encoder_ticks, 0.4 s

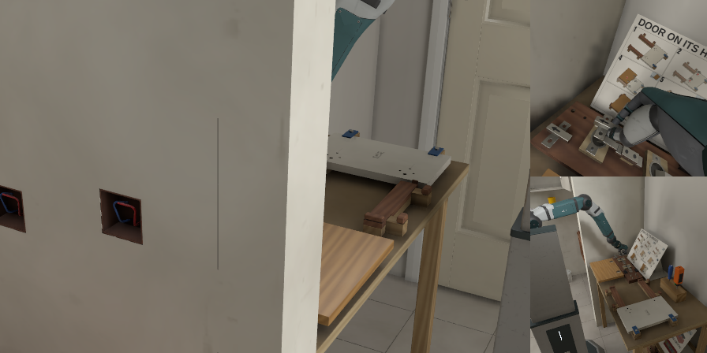R joints 68 76 77 -14 29, 334 -607 94, 31 0 -95, -2 -100 -1, 0, tips 15 36 124, 17 57 125, 6 45 63. Torso joints 921. Base. Camera 1511 95 825, -82 -40 -41, -45 89 2
2825,2917,2923,1893,2376,0,15,36,124,17,57,125,6,45,63,921,0,0,2048

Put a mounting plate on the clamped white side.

2824,2917,2924,1892,2376,0,17,50,119,19,44,121,6,45,63,921,-97,0,2042
